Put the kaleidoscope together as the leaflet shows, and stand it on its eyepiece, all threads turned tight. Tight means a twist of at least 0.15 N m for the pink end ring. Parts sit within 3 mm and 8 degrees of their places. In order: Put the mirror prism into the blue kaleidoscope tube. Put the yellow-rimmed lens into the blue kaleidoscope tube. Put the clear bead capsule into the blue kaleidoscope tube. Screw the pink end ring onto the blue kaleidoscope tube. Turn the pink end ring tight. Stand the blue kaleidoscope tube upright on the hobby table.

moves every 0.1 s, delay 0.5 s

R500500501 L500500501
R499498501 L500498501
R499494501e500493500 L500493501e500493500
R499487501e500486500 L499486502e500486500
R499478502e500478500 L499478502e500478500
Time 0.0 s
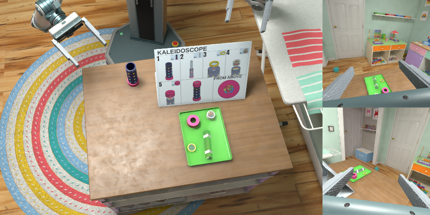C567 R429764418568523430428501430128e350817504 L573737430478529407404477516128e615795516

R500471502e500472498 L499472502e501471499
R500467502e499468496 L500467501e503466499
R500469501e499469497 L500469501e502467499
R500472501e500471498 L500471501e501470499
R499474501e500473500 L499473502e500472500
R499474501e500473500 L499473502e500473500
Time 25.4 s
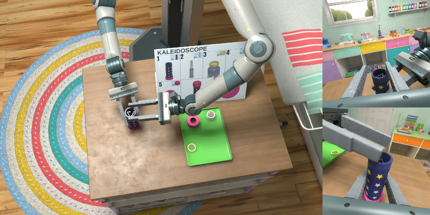C567 R465832372529543414405500468046e430791512 L465808376402519496496501600052e590741412

L537513485501500475500
L537514485501499475500e496473494
L538517484501500472500
L543520482501500469500
L549523479501500465500e480479486
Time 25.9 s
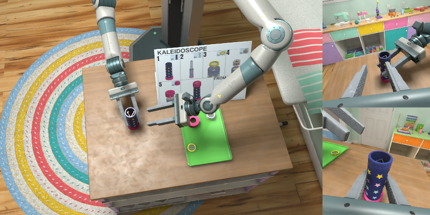C567 R465832372529542414405500468046e430791512 L487809368415552497497501600052e598724413

L555527476501499462500e476488485
Re500502500 L558531474501499460500e469498483
Re500500500 L560537472500499459500e462508481
L556541474500500463500e459517481
L543542480500500472500e464524485
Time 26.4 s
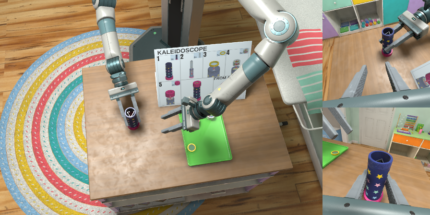C567 R465832372529542414405500468046e430790512 L502815362438578499497500600052e594714410

L528537488501500482500e472524490
L514525495
hold
hold
L500501502
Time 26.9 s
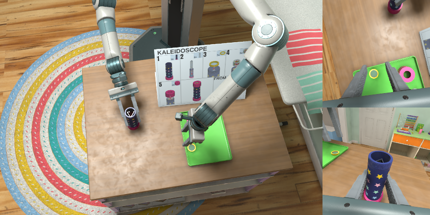C567 R465832372529543414405500468046e430791512 L527831350489599499497500600052e581717403

hold
hold
hold
L500507502
L499514502
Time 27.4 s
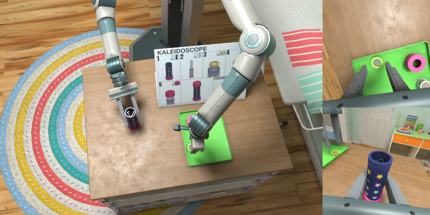C567 R465832372529542414405500468046e430791512 L531837348497600500497500600052e577721402

L499523502
L499527501
L500525501
L499517501
L499509501
L500503501499500500500
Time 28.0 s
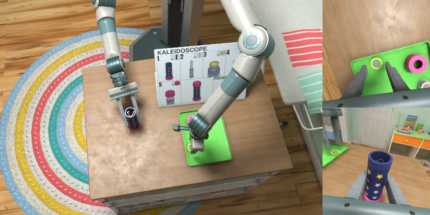C567 R465832372529543414405500468046e430791512 L530841348497600500497500600052e575723401

L500501501
hold
hold
L500500501500500500460
L500500501500500500460
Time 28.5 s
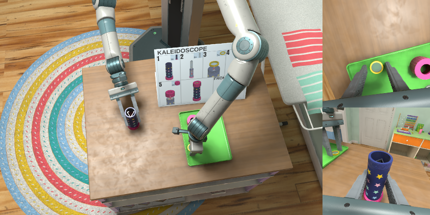C567 R465832372529543414405500468046e430791512 L530848349497600500497500600052e572727401

L500500501500500500460
hold
L499493502
L497483503
L489467506500502500500
L477452511500505499500
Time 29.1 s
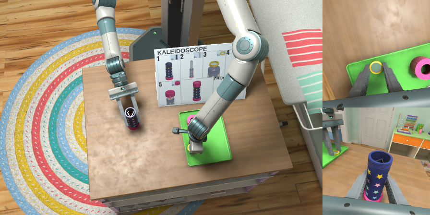C567 R465832372529543414405500468046e430791512 L530848348497600500497500600036e572727401

L462444517500509497500e500470498
L451444522500513496500e488470494
L443450526500516495500
L439456528500518494500
L435461529499520494500
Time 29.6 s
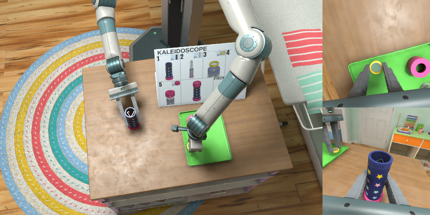C567 R465832372529543414405500468046e430791512 L527839350497600500499500600036e575722401

L433465530499520494500
L431469531499519495500e447481490
L429473531499517495500
L429478531499514496500
L430485532
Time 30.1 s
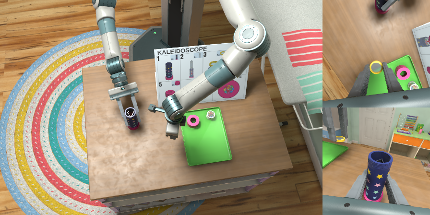C567 R465832372529542414405500468046e430790512 L504818360504600498521501598036e567712398

L440493527500505499500
L457501520500502500500
L475506512
hold
hold
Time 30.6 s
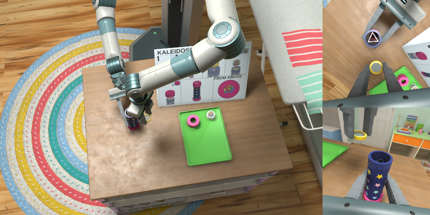C567 R465832372529542414405500468046e430791512 L472807373510599495543500590036e543705395

hold
hold
L501504502
L501508503
L501510504e495502500
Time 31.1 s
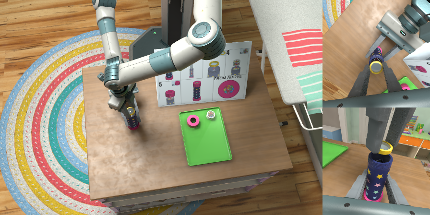C567 R465832372529542414405500468046e430791512 L463808377510599495544500590036e533707395

L500509503
L499506502
L498504502
hold
L498502502
L499502502501500503500
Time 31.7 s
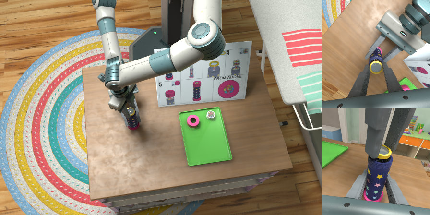C567 R465832372529542414405500468046e430791512 L464811378510599495544500590036e532707395

L500502502503500506500
L501502501505500509500
L501502501505500510500
L500501501503500508500
L500500501
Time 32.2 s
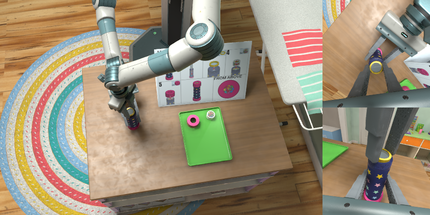C567 R465832372529542414405500468046e430791512 L463812378509599495544500590036e532708395

L500500501
hold
hold
hold
L500500501500500500518
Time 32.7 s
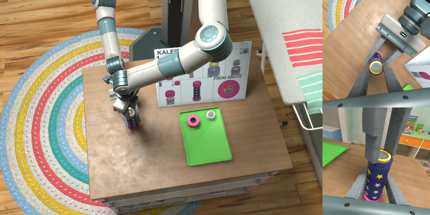C567 R465832372529542414405500468046e430791512 L463813378498600500544500590036e540710395

hold
hold
hold
L500499501
L503491502
L509482503500498500500
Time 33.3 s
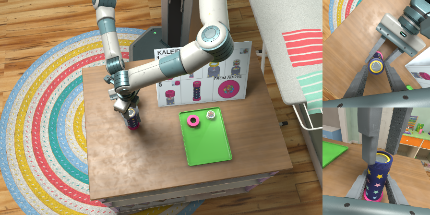C567 R465832372529542414405500468046e430791512 L463813378498600501544500590054e540710395

L530480507500489501500
L552485511501477502500
L570495515501463504500
L576503515501453505500e584503517
L575510515501446506500e583506523
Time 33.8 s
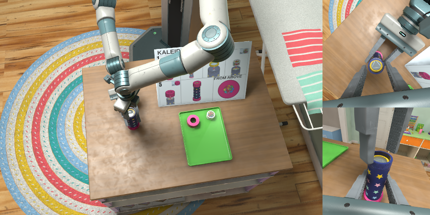C567 R465832372529542414405500468046e430791512 L464810378498600501544501590054e542709395

L572513514500444506500
L569516513499443506500
L568517512498442505500
L567519511497442505500
L568522511496442504500
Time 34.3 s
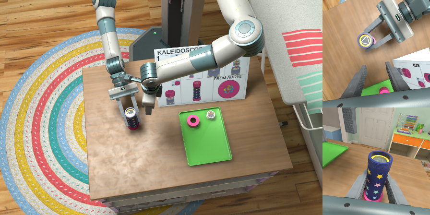C567 R465832372529542414405500468046e430790512 L493808383491600498486501599054e572708400

L570524510496443503500
L573527510495444502500
L574532509495449502500
L571536508495456501500
L558538505497470500500
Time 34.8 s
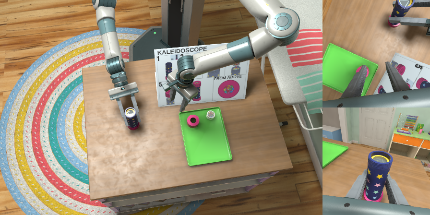C567 R465832372529542414405500468046e430791512 L519815387490599487422500563054e601714414

L541536502
L523525500
L510513500
L503504501
hold
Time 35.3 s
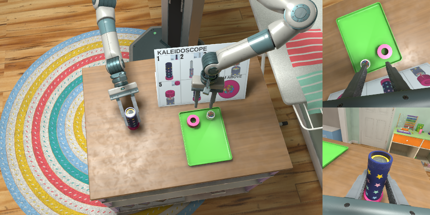C567 R465832372529542414405500468046e430791512 L550830390500597477400500496054e616717427

hold
hold
L500506499
L500513498
L500522496
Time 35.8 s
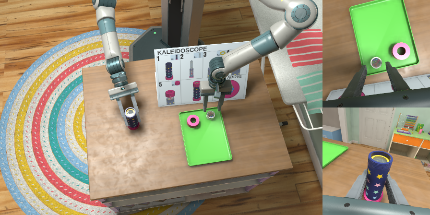C567 R465832372529543414405500468046e430791512 L554835390501597477400500494054e616718428

L500527495
L500524495499500500500
L500517497
L500508499
L500503500
hold
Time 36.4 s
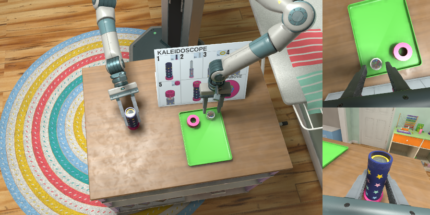C567 R465832372529543414405500468046e430791512 L554841389501597477400500494054e613719424

hold
L500500501500500500460
L500500501500500500460
L500500501500500500463
hold
L498494501
